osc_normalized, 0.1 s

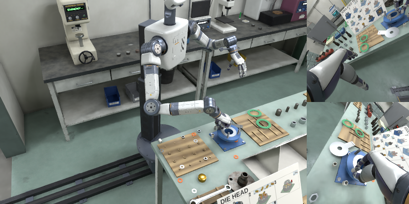R 560 -185 884, 0 0 -100, 71 70 0, 4, tips 15 32 124, 16 57 125, 7 44 66, -10 42 59, -22 41 53. L 448 263 1018, 0 0 -100, -94 34 0, 96, tips 15 12 123, 21 -106 124, 4 -106 125, -13 -107 122, -28 -104 102. Base. Camera 853 -1280 1906, -47 64 -61, 81 59 -1

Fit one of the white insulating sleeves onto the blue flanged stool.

[0.000, 0.000, 0.000, 0.000, 0.000, 0.000, 0.84, 0.000, -0.012, 0.000, -0.002, 0.015, 0.000, 0.000, 0.000, 0.000, 0.000, 0.000, 0.000, 0.000, 0.000, 0.000, 0.000, 0.000, 0.000, 0.000, 0.000, 0.000, -1.00, 0.000, 0.000, 0.000, 0.000, 0.000, 0.000, 0.000, 0.000, 0.000, 0.000, 0.000, 0.000, 0.000, 0.000, 0.000, 0.000, 0.000, 0.000]
